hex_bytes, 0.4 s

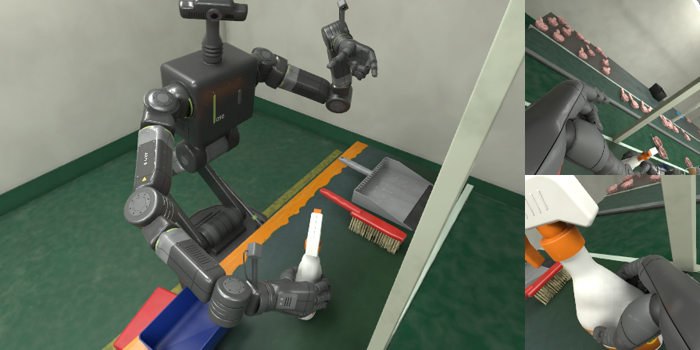R 99 666 453, 36 52 77, 91 0 -42, 50, tips 15 14 125, 21 78 125, 4 80 125, -13 83 121, -27 87 110. L 234 342 861, -42 19 -89, -91 -3 42, 72, tips 15 12 123, 15 -105 124, 6 -43 75, -10 -40 67, -21 -39 60. Camera 774, -1 63 78, 100 1 0

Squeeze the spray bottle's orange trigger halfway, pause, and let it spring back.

95A80B72B800800800A1E8008008008008008008008008008008008008008008007EE8729B37347758DA406800800800800800800800800800800800800800800800
